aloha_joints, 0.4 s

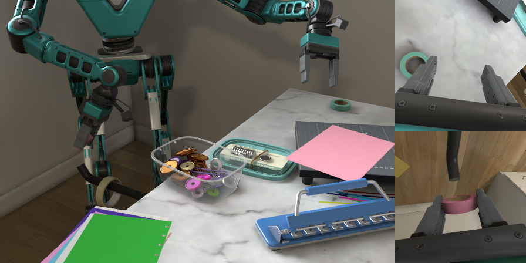R joints 62 13 -91 70 -131 97 -4, 485 -139 666, 7 -47 -88, 90 -35 26, 51. L joints 41 53 -15 63 -110 69 -11, 589 507 836, 59 -18 -78, -1 -98 22, 74. Torso joints 112. Camera 1710 -60 1271, -88 18 -44, 20 98 -1
[0.708, 0.921, -0.263, 1.100, -1.921, 1.203, -0.198, 0.79, 1.076, 0.231, -1.584, 1.219, -2.295, 1.687, -0.063, 0.55, 0.112]

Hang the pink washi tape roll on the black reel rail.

[0.690, 0.964, -0.280, 1.034, -2.014, 1.035, -0.277, 0.79, 1.023, 0.163, -1.696, 1.051, -2.364, 1.697, -0.082, 0.45, 0.112]
